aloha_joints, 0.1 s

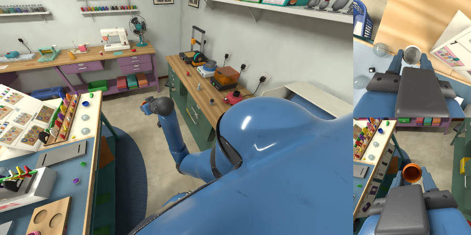R joints 2 17 141 2 -104 -1, 555 -228 1079, 81 0 -58, 0 -100 0, 49. L joints 62 53 48 -10 -75 21, 390 879 905, 7 48 -88, 99 -13 0, 48. Torso joints 597. Base. Head -40 49. Camera 90 -50 1520, 51 -43 -75, -64 -77 0
[1.083, 0.928, 0.845, -0.172, -1.303, 0.360, 0.51, 0.043, 0.305, 2.465, 0.033, -1.820, -0.017, 0.52, 0.597, 0.000, 0.000, 0.000, -0.699, 0.849]

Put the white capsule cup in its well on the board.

[1.083, 0.948, 0.890, -0.171, -1.369, 0.350, 0.50, 0.041, 0.306, 2.465, 0.032, -1.820, -0.017, 0.50, 0.597, 0.000, 0.000, 0.000, -0.699, 0.849]
